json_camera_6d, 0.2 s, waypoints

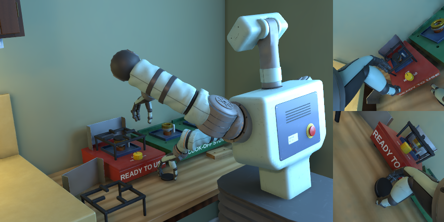R 6 268 1597, 1 95 30, -82 -16 55, 55, tips 13 6 104, 20 74 106, 5 74 105. L -92 34 1534, 4 96 29, 77 15 -62, 50, tips 13 -8 104, 20 -71 105, 6 -71 106. Base. Camera 724, -4 -96 -28
{"right": {"position": [0.006, 0.268, 1.597], "rotation": [-0.573, 0.254, -0.779, -0.819, -0.161, 0.550], "gripper": 0.055, "thumb": [0.013, 0.006, 0.104], "index": [0.020, 0.074, 0.106], "middle": [0.005, 0.074, 0.105]}, "left": {"position": [-0.092, 0.034, 1.534], "rotation": [0.640, -0.246, 0.728, 0.768, 0.152, -0.623], "gripper": 0.050, "thumb": [0.013, -0.008, 0.104], "index": [0.020, -0.071, 0.105], "middle": [0.006, -0.071, 0.106]}, "base": [0.000, 0.000, 0.000]}

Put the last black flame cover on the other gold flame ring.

{"right": {"position": [0.006, 0.268, 1.597], "rotation": [-0.573, 0.254, -0.779, -0.819, -0.161, 0.550], "gripper": 0.037, "thumb": [0.014, 0.026, 0.102], "index": [0.019, 0.065, 0.106], "middle": [0.005, 0.064, 0.104]}, "left": {"position": [-0.092, 0.033, 1.534], "rotation": [0.639, -0.246, 0.728, 0.768, 0.152, -0.623], "gripper": 0.050, "thumb": [0.013, -0.008, 0.105], "index": [0.020, -0.071, 0.105], "middle": [0.006, -0.071, 0.105]}, "base": [0.000, 0.000, 0.000]}
